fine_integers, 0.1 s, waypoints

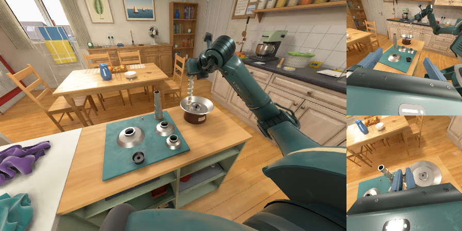R 570 -304 339, 83 -9 -55, -10 -99 1, 11. L 362 362 357, 39 -90 -17, -91 -37 -17, 110. Base. Head -22 38. Camera 110 -32 513, 73 -29 -62, -37 -93 0
57004,-30370,33891,27106,-1317,14631,1058,36162,36174,35732,15913,-12505,15044,11000,0,0,0,-3770,6642

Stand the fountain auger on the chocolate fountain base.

59447,-33589,33242,27107,-1312,14634,0,36139,36163,35718,15914,-12508,15043,11000,-39,-11,-4,-3756,6639
